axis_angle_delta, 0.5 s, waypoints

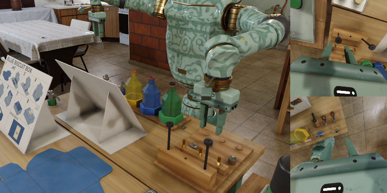R 397 -409 308, 0 0 -100, 1 -100 0, 43. L 561 498 214, 0 -1 -100, 13 -99 1, 39. Base. Camera 1096 867 590, -57 -71 -42, -78 63 1

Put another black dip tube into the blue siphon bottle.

right position: 0.0 0.0 0.0
left position: 0.5 0.4 -1.5; rotation: 0.68 -0.70 0.21 0.6
base: 0.0 0.0 0.0
